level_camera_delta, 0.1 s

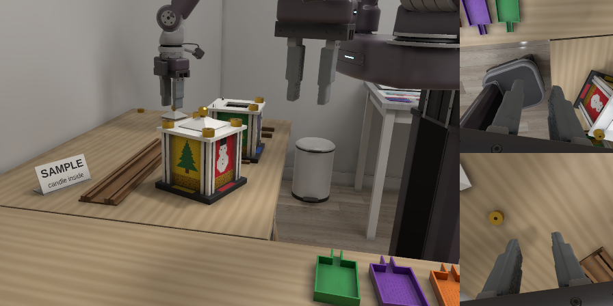R -153 232 1119, 1 100 0, 74 0 -67, 38. L 112 97 562, 0 100 0, -90 -1 44, 32. Base. Camera 314, 1 32 95, 100 -3 0

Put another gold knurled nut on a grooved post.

R481524543501464501500 L500500500500500500500 B500500500
